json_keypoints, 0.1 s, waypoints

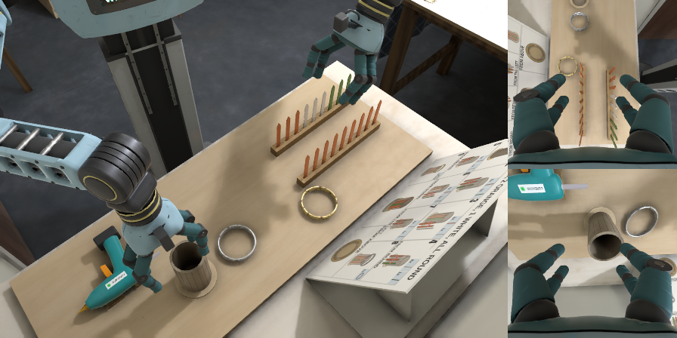R 595 -127 151, 20 8 -98, -24 97 3, 75, tips 19 -46 131, 19 45 131, -19 45 131, -19 -46 131. L 436 257 230, 13 -53 -84, -97 -25 0, 74, tips 19 46 131, 19 -45 132, -19 -45 132, -19 45 131. Base. Camera 893 -107 777, -52 23 -82, 43 90 -3
{"right": {"points": [571.6, -136.9, 268.3, 606.7, -173.3, 149.6, 583.7, -81.4, 152.4], "thumb": [18.6, -45.7, 130.8], "index": [18.6, 45.3, 131.0], "middle": [-18.6, 45.3, 131.0], "ring": [-18.6, -45.5, 131.0]}, "left": {"points": [419.6, 321.2, 330.3, 390.0, 245.6, 230.1, 481.5, 268.8, 230.0], "thumb": [18.6, 45.7, 131.2], "index": [18.6, -45.0, 131.6], "middle": [-18.6, -45.0, 131.5], "ring": [-18.6, 45.3, 130.9]}, "base": [0.0, 0.0, 0.000]}

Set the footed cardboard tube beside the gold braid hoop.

{"right": {"points": [563.6, -115.5, 268.4, 598.5, -153.0, 150.0, 574.9, -61.3, 151.9], "thumb": [18.6, -45.7, 130.6], "index": [18.6, 45.2, 130.7], "middle": [-18.6, 45.2, 130.7], "ring": [-18.6, -45.9, 130.6]}, "left": {"points": [418.5, 320.6, 330.3, 390.1, 245.0, 229.7, 481.7, 269.1, 230.4], "thumb": [18.6, 45.4, 131.3], "index": [18.6, -44.6, 131.6], "middle": [-18.6, -44.6, 131.6], "ring": [-18.6, 44.5, 131.6]}, "base": [-0.1, 0.3, 0.000]}
